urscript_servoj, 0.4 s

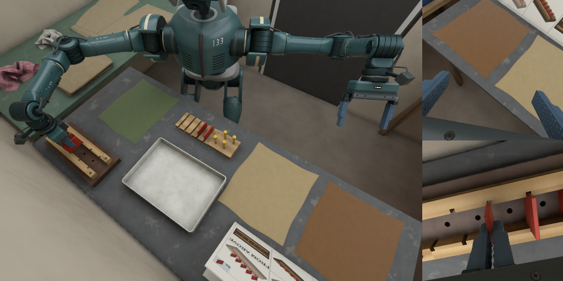R joints 109 63 -108 71 -82 92 -145, 498 -485 889, -1 0 -100, -48 -88 0, 5. L joints 132 97 -96 104 88 -84 7, 422 520 1050, 67 0 -74, 0 -100 0, 110. Torso joints 265. Base. Camera 815 136 1576, -49 -9 -87, -12 99 -4
servoj([1.8984, 1.1066, -1.8833, 1.2375, -1.4295, 1.6079, -2.5290]) # right
rq_move(244) # right
servoj([2.3073, 1.6877, -1.6817, 1.8178, 1.5419, -1.4615, 0.1291]) # left
rq_move(0) # left
set_torso([0.265])
set_base([0.000, 0.000, 0.0000])

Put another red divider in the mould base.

servoj([1.8956, 1.1096, -1.8834, 1.2379, -1.4307, 1.6053, -2.5311]) # right
rq_move(255) # right
